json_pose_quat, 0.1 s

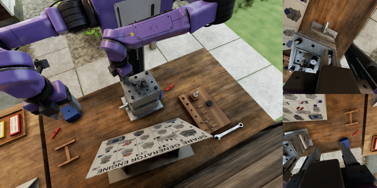R 390 -383 1125, 0 0 -100, -1 -100 0, 60. L 294 -159 1023, 0 -1 -100, -97 -24 0, 12. Base. Camera 643 -215 1539, -43 16 -89, 42 91 -4
{"right": {"position": [0.390, -0.383, 1.125], "rotation": [0.001, 1.000, -0.005, 0.000], "gripper": 0.060}, "left": {"position": [0.294, -0.159, 1.023], "rotation": [0.002, 0.788, -0.616, 0.002], "gripper": 0.012}, "base": [0.000, 0.000, 0.000]}

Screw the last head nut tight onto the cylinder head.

{"left": {"position": [0.294, -0.158, 1.021], "rotation": [0.002, 0.562, -0.827, 0.001], "gripper": 0.008}}
